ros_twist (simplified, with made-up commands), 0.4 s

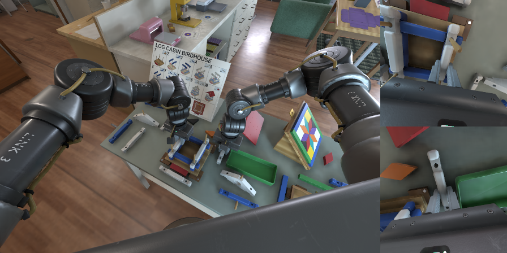R 436 -239 19, 0 0 -100, -62 -78 0, 19. L 502 -50 62, 0 0 -100, 65 76 0, 17. Base. Head -12 54. Camera 121 -15 691, 58 -12 -81, -21 -98 0

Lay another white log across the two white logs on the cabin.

right_twist: {linear: {x: 0.000, y: 0.000, z: 0.000}, angular: {x: 0.00, y: 0.00, z: 0.00}}
right_gripper: {position: 0.009}
left_twist: {linear: {x: 0.000, y: 0.000, z: 0.023}, angular: {x: 0.00, y: 0.00, z: 0.00}}
left_gripper: {position: 0.030}
cmd_vel: {linear: {x: 0.000, y: 0.000}, angular: {z: 0.000}}
head: {pan: 0.00, tilt: 0.00}
